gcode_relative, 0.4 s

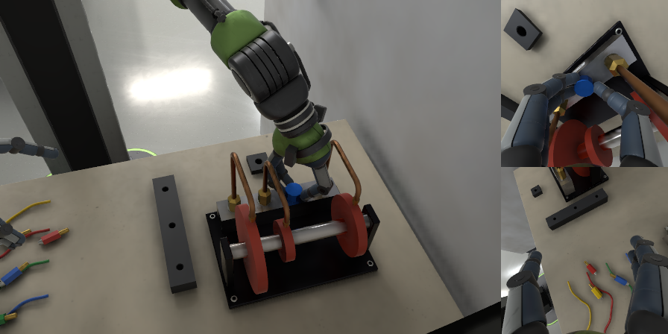R 522 -38 141, 26 63 -73, 87 -48 -11, 126, tips 0 -75 146, 12 74 147, -12 74 147. L 618 352 66, -1 -1 -100, 82 57 -1, 20, tips 0 20 143, 12 -16 146, -12 -18 146. Base. Camera 1001 100 658, -59 26 -76, 40 92 1

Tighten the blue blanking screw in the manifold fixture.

T2 G91 G1 X0.2 Y-0.2 Z0.8 A0.3 B-0.3 C-10.3 S5.0
T2 M100 (thumb) 0.0 -1.0 0.3
T2 M100 (index) 0.0 1.7 -0.7
T2 M100 (middle) 0.0 1.6 -1.1
